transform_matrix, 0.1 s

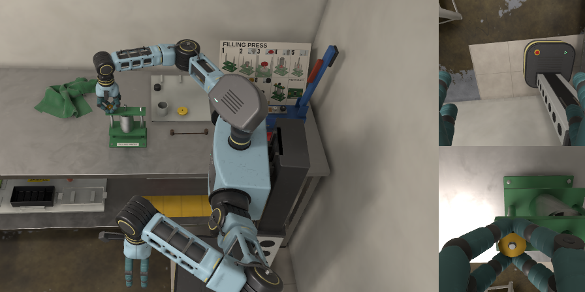R 519 -367 191, 0 0 -100, -100 -9 0, 0, tips 19 -5 131, 19 7 131, -19 6 131, -19 -6 131. L 303 342 391, 0 0 -100, -1 -100 0, 112, tips 19 66 131, 19 -66 131, -19 -66 131, -19 66 131. Base. Camera 203 808 1450, -7 -63 -78, -99 -1 10
right matrix: 0.095 -0.995 -0.002 0.519 -0.995 -0.095 -0.004 -0.367 0.004 0.002 -1.000 0.191; gripper: 0.000; thumb: 0.019 -0.005 0.131; index: 0.019 0.007 0.131; middle: -0.019 0.006 0.131; ring: -0.019 -0.006 0.131
left matrix: 1.000 -0.006 -0.002 0.303 -0.006 -1.000 -0.003 0.342 -0.002 0.003 -1.000 0.391; gripper: 0.112; thumb: 0.019 0.066 0.131; index: 0.019 -0.066 0.131; middle: -0.019 -0.066 0.131; ring: -0.019 0.066 0.131
base: 0.000 0.000 0.000

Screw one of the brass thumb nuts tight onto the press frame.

right matrix: -0.404 -0.915 -0.005 0.519 -0.915 0.404 -0.003 -0.367 0.004 0.003 -1.000 0.191; thumb: 0.019 0.001 0.128; index: 0.019 -0.004 0.127; middle: -0.019 -0.004 0.127; ring: -0.019 0.004 0.127
left matrix: 1.000 -0.006 -0.001 0.303 -0.006 -1.000 -0.003 0.342 -0.001 0.003 -1.000 0.391
